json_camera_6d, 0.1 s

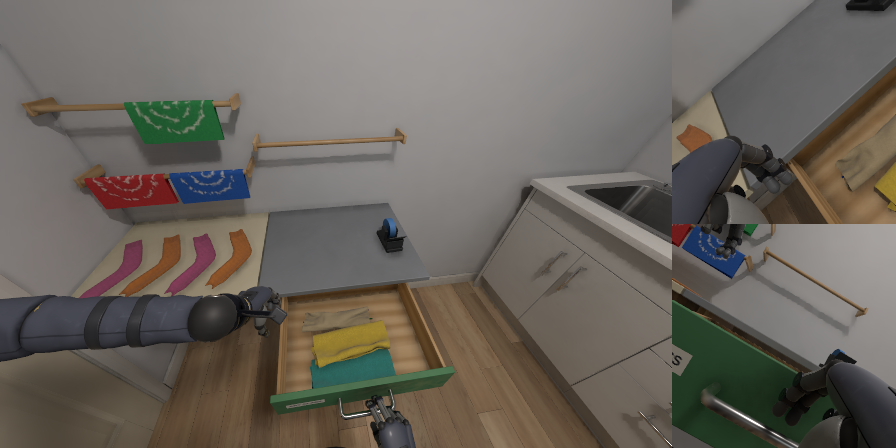R 94 486 568, -26 14 95, -10 -99 12, 37, tips 15 21 125, 23 72 125, 6 73 125, -10 40 66, -21 39 60. L -170 241 573, 8 78 62, -4 63 -78, 56, tips 15 -11 125, 23 -82 126, 6 -82 125, -10 -40 66, -21 -39 59. Base. Head 0 39. Camera 1455, 0 -78 -63
{"right": {"position": [0.094, 0.486, 0.568], "rotation": [-0.959, 0.062, -0.275, -0.098, -0.988, 0.120], "gripper": 0.037, "thumb": [0.015, 0.021, 0.125], "index": [0.023, 0.072, 0.125], "middle": [0.006, 0.073, 0.125], "ring": [-0.010, 0.040, 0.066], "little": [-0.021, 0.039, 0.060]}, "left": {"position": [-0.170, 0.241, 0.573], "rotation": [0.996, -0.033, -0.083, -0.044, 0.625, -0.779], "gripper": 0.056, "thumb": [0.015, -0.011, 0.125], "index": [0.023, -0.082, 0.126], "middle": [0.006, -0.082, 0.125], "ring": [-0.010, -0.040, 0.066], "little": [-0.021, -0.039, 0.059]}, "base": [0.000, 0.000, 0.000], "head": [-0.001, 0.681]}

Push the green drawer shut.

{"right": {"position": [0.092, 0.487, 0.577], "rotation": [-0.960, 0.062, -0.275, -0.099, -0.988, 0.121], "gripper": 0.037, "thumb": [0.015, 0.021, 0.125], "index": [0.023, 0.073, 0.125], "middle": [0.006, 0.073, 0.125], "ring": [-0.010, 0.040, 0.066], "little": [-0.021, 0.039, 0.060]}, "left": {"position": [-0.170, 0.241, 0.573], "rotation": [0.996, -0.033, -0.083, -0.044, 0.625, -0.779], "gripper": 0.056, "thumb": [0.015, -0.011, 0.124], "index": [0.023, -0.083, 0.126], "middle": [0.006, -0.083, 0.125], "ring": [-0.010, -0.040, 0.065], "little": [-0.022, -0.039, 0.059]}, "base": [0.000, 0.000, 0.000], "head": [-0.002, 0.681]}
